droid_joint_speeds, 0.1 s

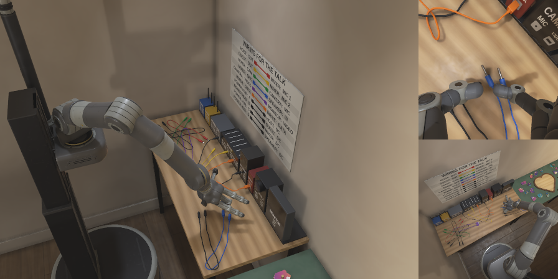R joints 63 60 27 100 6 16 -17, 580 -308 80, 42 17 -89, 66 -73 17, 14, tips 0 -20 158, 30 125 157, 0 18 160, -30 122 159. Torso joints 916. Base. Camera 155 -1349 1382, 26 72 -64, 94 -35 -1

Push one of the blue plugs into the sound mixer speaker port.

[-0.22, 0.10, -0.22, -0.45, -0.66, 0.63, -0.62, 0.90, 0.000, 0.000, 0.000, 0.000, 0.000, 0.000, 0.000, 0.000, 0.000, 0.000, 0.000, 0.000, 0.000, 0.000, 0.000, 0.00]
